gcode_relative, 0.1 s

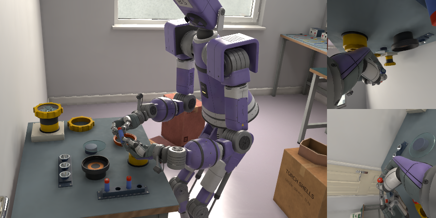R 470 84 162, 41 90 16, 86 -32 -39, 4, tips 15 32 124, 16 60 125, 6 44 72, -10 40 64. L 467 122 131, 67 -57 48, 1 65 76, 5, tips 16 -31 124, 16 -59 126, 7 -45 63, -10 -44 56. Base. Camera 880 1245 794, -42 -82 -40, -90 43 6

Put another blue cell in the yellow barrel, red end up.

T1 G91 G1 X0.0 Y0.0 Z0.0 A0.0 B0.0 C0.0 S0.0
T1 M100 (middle) 0.0 0.2 -2.1
T1 M100 (ring) 0.0 0.0 -1.3
T2 G91 G1 X0.0 Y0.0 Z0.0 A0.0 B0.0 C0.0 S3.8
T2 M100 (thumb) -0.1 4.0 1.0
T2 M100 (index) -0.1 -4.0 1.0
